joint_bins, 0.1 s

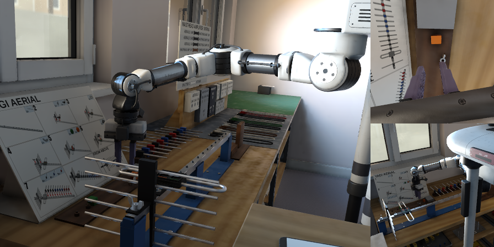R joints 26 91 -102 89 -88 79 139, 769 171 69, -1 -1 -100, -97 -25 1, 27. Torso joints 605. Base. Camera 282 1065 410, 32 -92 -21, -94 -34 6

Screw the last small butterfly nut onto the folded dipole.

129 129 128 131 128 128 97 110 128 128 128 128
